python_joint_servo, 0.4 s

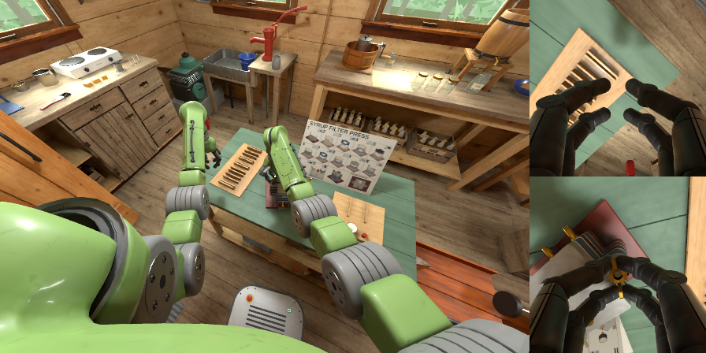R joints -30 49 4 44 140 119 103, 595 99 148, 0 0 -100, 40 92 0, 0, tips 18 -9 147, 18 4 145, -18 10 147, -18 -4 145. L joints 21 16 53 43 58 -145 -26, 564 382 219, 0 0 -100, -46 89 0, 14, tips 18 15 146, 18 -15 146, -18 -15 147, -18 15 147. Torso joints 798. Base. Camera 108 19 836, 58 14 -80, 24 -97 0
right.servo_j([-0.524, 0.858, 0.062, 0.772, 2.435, 2.079, 1.799])
right.gripper.move(0.000)
right.move_thumb(0.018, -0.009, 0.147)
right.move_index(0.018, 0.004, 0.145)
right.move_middle(-0.018, 0.010, 0.147)
right.move_ring(-0.018, -0.004, 0.145)
left.servo_j([0.365, 0.277, 0.924, 0.745, 1.006, -2.526, -0.456])
left.gripper.move(0.014)
left.move_thumb(0.018, 0.015, 0.146)
left.move_index(0.018, -0.015, 0.146)
left.move_middle(-0.018, -0.015, 0.147)
left.move_ring(-0.018, 0.015, 0.147)
torso.move(0.798)
base.move(0.000, 0.000, 0.000)

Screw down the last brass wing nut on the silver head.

right.servo_j([-0.526, 0.871, 0.052, 0.767, 2.432, 2.085, 1.913])
right.move_thumb(0.019, 0.020, 0.129)
right.move_index(0.018, -0.026, 0.125)
right.move_middle(-0.018, -0.030, 0.120)
right.move_ring(-0.018, 0.027, 0.123)
left.servo_j([0.366, 0.275, 0.925, 0.746, 1.007, -2.527, -0.456])
left.move_thumb(0.018, 0.014, 0.146)
left.move_index(0.018, -0.016, 0.147)
left.move_ring(-0.018, 0.014, 0.146)
